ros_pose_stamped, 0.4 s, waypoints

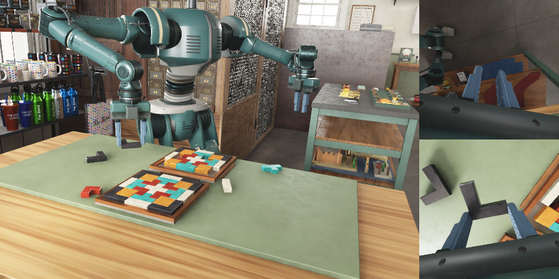R 302 -421 83, 0 0 -100, 36 93 0, 59. L 433 239 144, 0 1 -100, 100 0 0, 24. Base. Camera 1212 -902 403, -72 63 -29, 65 76 5
right_pose: {position: {x: 0.3022, y: -0.4210, z: 0.0828}, orientation: {x: 0.182, y: 0.983, z: 0.002, w: 0.001}}
right_gripper: {position: 0.0589}
left_pose: {position: {x: 0.4327, y: 0.2385, z: 0.1443}, orientation: {x: -0.706, y: -0.708, z: -0.004, w: 0.001}}
left_gripper: {position: 0.0238}
base: {forward: 0.0000, left: 0.0000, turn_left: 0.000}

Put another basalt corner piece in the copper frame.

right_pose: {position: {x: 0.3876, y: -0.3820, z: 0.0728}, orientation: {x: 0.452, y: 0.892, z: 0.004, w: 0.001}}
right_gripper: {position: 0.0543}
left_pose: {position: {x: 0.4328, y: 0.2389, z: 0.1433}, orientation: {x: -0.708, y: -0.706, z: -0.007, w: 0.003}}
base: {forward: 0.0001, left: -0.0001, turn_left: 0.000}
